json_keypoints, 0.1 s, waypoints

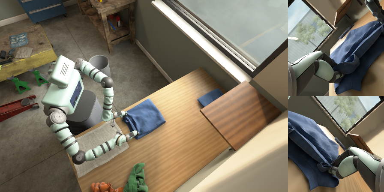R 631 -160 34, 33 25 -91, 73 54 41, 0, tips 15 26 104, 18 38 104, 4 34 104. L 501 -15 34, 33 24 -91, -73 -55 -41, 1, tips 14 -26 104, 18 -40 105, 3 -39 106. Base. Camera 715 -500 1342, -6 48 -88, 98 17 3
{"right": {"points": [591.2, -189.4, 142.9, 623.6, -165.4, 29.4, 638.2, -154.5, 37.6], "thumb": [14.8, 25.8, 103.9], "index": [17.9, 38.4, 104.2], "middle": [3.9, 34.0, 103.6]}, "left": {"points": [461.1, -43.9, 143.3, 493.5, -20.3, 29.7, 508.8, -8.8, 38.4], "thumb": [14.1, -26.0, 104.1], "index": [18.1, -40.3, 104.9], "middle": [3.3, -38.8, 105.7]}, "base": [0.0, 0.0, 0.000]}

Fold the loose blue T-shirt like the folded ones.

{"right": {"points": [590.2, -192.4, 143.8, 620.6, -168.8, 29.7, 635.3, -157.4, 37.8], "thumb": [18.9, 66.7, 79.8], "index": [12.8, 12.0, 85.2], "middle": [5.0, 23.1, 95.7]}, "left": {"points": [460.4, -47.0, 143.9, 490.4, -23.4, 29.6, 505.3, -11.8, 37.8], "thumb": [19.6, -68.4, 78.2], "index": [13.3, -11.7, 85.3], "middle": [5.2, -23.7, 95.8]}, "base": [0.0, 0.3, -0.001]}
